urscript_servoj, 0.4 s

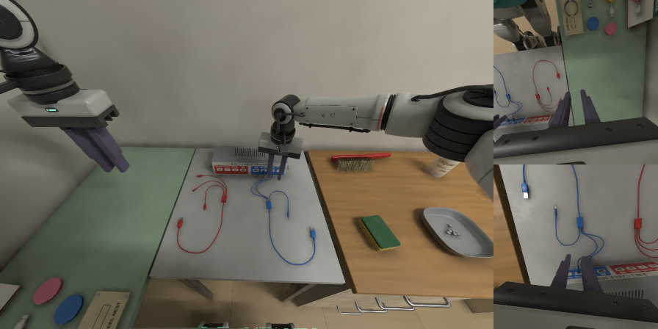R joints 96 16 -111 70 -78 73 -113, 549 -97 65, 1 0 -100, 27 96 0, 25. L joints -34 126 42 108 118 -84 39, 414 312 250, 0 0 -100, 0 100 0, 25. Torso joints 357. Base. Head 1 46. Camera 150 1 528, 70 1 -72, 1 -100 0
servoj([1.6698, 0.2840, -1.9420, 1.2296, -1.3651, 1.2809, -1.9717]) # right
rq_move(205) # right
servoj([-0.5941, 2.1909, 0.7384, 1.8800, 2.0649, -1.4607, 0.6746]) # left
rq_move(206) # left
set_torso([0.357])
set_base([0.000, 0.000, 0.0000])
set_head([0.0127, 0.7991])

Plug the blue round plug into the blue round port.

servoj([1.7290, 0.3599, -1.9986, 1.4226, -1.3564, 1.2321, -1.0625]) # right
set_base([0.000, 0.000, 0.0001])
